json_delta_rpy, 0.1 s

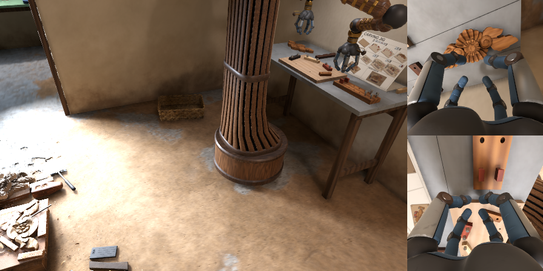R 487 -260 93, 0 0 -100, -72 70 0, 32, tips 0 -26 179, 26 0 179, 0 26 179, -26 0 179. L 686 434 143, 0 0 -100, -44 90 0, 62, tips 0 41 179, 41 0 179, 0 -41 179, -41 0 178. Base. Camera -1059 -1567 808, 31 75 -58, 93 -37 1

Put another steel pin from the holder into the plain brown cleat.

{"right": {"position": {"x": -5.1, "y": -23.2, "z": -0.1}}}
